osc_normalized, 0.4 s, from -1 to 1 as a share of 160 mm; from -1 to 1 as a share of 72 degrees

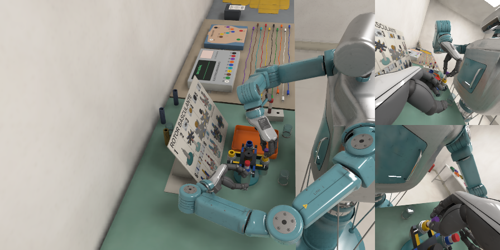R 337 110 164, -5 4 -100, -61 79 6, 7, tips 15 35 124, 24 56 125, 6 58 125. L 398 246 150, -87 -25 -42, -24 97 -9, 26, tips 14 -27 124, 24 -67 126, 6 -68 126. Base. Camera 376 916 1020, 22 -70 -68, -97 -25 -6

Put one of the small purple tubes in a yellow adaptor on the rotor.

[0.000, 0.000, -0.059, 0.000, 0.000, 0.000, 1.00, -0.007, -0.070, 0.021, 0.006, 0.037, 0.010, 0.004, 0.033, 0.008, 0.000, 0.000, 0.000, 0.000, 0.000, 0.000, 0.46, 0.000, 0.000, 0.000, 0.000, 0.000, 0.000, 0.000, 0.000, 0.000, 0.000, 0.000, 0.000]
